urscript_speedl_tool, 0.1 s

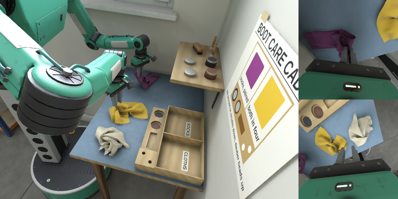R -106 536 576, -1 100 -1, -55 -1 -84, 22. L -16 615 925, -1 100 0, -71 -1 -70, 7. Base. Camera 731, 5 66 75, 100 -7 0

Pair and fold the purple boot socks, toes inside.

speedl(in_tool([0.000, 0.000, 0.000, 0.00, 0.00, 0.00]), a=5) # right
rq_move(204) # right
speedl(in_tool([0.022, 0.100, 0.054, 0.00, -0.01, 0.42]), a=5) # left
rq_move(241) # left
set_base([0.000, 0.000, 0.00])
